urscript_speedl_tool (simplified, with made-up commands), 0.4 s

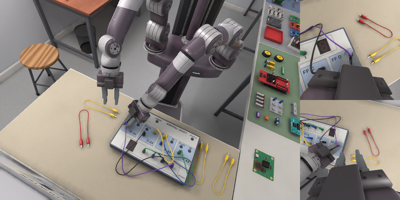R -87 601 383, 0 91 -42, -100 0 0, 34. L -17 730 340, -52 79 -32, -52 0 86, 11. Base. Camera 806, 10 83 55, 99 -12 0

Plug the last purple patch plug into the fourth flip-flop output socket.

right: speedl(in_tool([0.000, -0.001, -0.001, 0.00, 0.00, 0.00]), a=5)
right: rq_move(161)
left: speedl(in_tool([0.009, 0.001, 0.014, 0.00, 0.00, 0.00]), a=5)
left: rq_move(255)
set_base([0.000, 0.000, 0.000])
